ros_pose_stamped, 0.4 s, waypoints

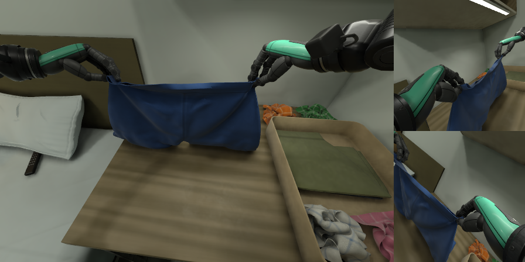R 506 -143 1094, 30 28 -91, 85 35 39, 0, tips 12 50 122, 22 54 126, 4 60 128, -12 47 121, -27 50 109. L 530 217 1093, 9 -69 -72, -69 47 -55, 0, tips 13 -51 120, 26 -55 125, 3 -58 126, -13 -51 122, -27 -53 110. Base. Head 0 35. Camera 154 0 1275, 72 0 -70, 0 -100 0
right_pose: {position: {x: 0.5063, y: -0.1429, z: 1.0945}, orientation: {x: 0.535, y: 0.818, z: 0.203, w: 0.053}}
right_gripper: {position: 0.0000}
right_thumb: {thumb_x: 0.0124, thumb_y: 0.0498, thumb_z: 0.1218}
right_index: {index_x: 0.0216, index_y: 0.0540, index_z: 0.1260}
right_middle: {middle_x: 0.0037, middle_y: 0.0600, middle_z: 0.1279}
right_ring: {ring_x: -0.0123, ring_y: 0.0474, ring_z: 0.1211}
right_little: {little_x: -0.0275, little_y: 0.0501, little_z: 0.1091}
left_pose: {position: {x: 0.5301, y: 0.2171, z: 1.0926}, orientation: {x: 0.363, y: -0.852, z: 0.363, w: 0.100}}
left_gripper: {position: 0.0000}
left_thumb: {thumb_x: 0.0133, thumb_y: -0.0514, thumb_z: 0.1195}
left_index: {index_x: 0.0263, index_y: -0.0548, index_z: 0.1253}
left_middle: {middle_x: 0.0028, middle_y: -0.0582, middle_z: 0.1261}
left_ring: {ring_x: -0.0130, ring_y: -0.0510, ring_z: 0.1219}
left_little: {little_x: -0.0273, little_y: -0.0531, little_z: 0.1095}
base: {forward: 0.0000, left: 0.0000, turn_left: 0.000}
head: {pan: 0.001, tilt: 0.618}

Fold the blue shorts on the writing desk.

right_pose: {position: {x: 0.4610, y: -0.1383, z: 1.0517}, orientation: {x: 0.524, y: 0.838, z: 0.152, w: 0.015}}
right_thumb: {thumb_x: 0.0194, thumb_y: 0.0763, thumb_z: 0.1063}
right_index: {index_x: 0.0196, index_y: 0.0336, index_z: 0.1160}
right_middle: {middle_x: 0.0046, middle_y: 0.0439, middle_z: 0.1202}
right_ring: {ring_x: -0.0123, ring_y: 0.0478, ring_z: 0.1212}
right_little: {little_x: -0.0276, little_y: 0.0500, little_z: 0.1091}
left_pose: {position: {x: 0.4857, y: 0.2214, z: 1.0498}, orientation: {x: 0.323, y: -0.883, z: 0.329, w: 0.093}}
left_thumb: {thumb_x: 0.0197, thumb_y: -0.0739, thumb_z: 0.1056}
left_index: {index_x: 0.0194, index_y: -0.0370, index_z: 0.1160}
left_middle: {middle_x: 0.0042, middle_y: -0.0464, middle_z: 0.1207}
left_ring: {ring_x: -0.0129, ring_y: -0.0509, ring_z: 0.1219}
left_little: {little_x: -0.0273, little_y: -0.0530, little_z: 0.1095}
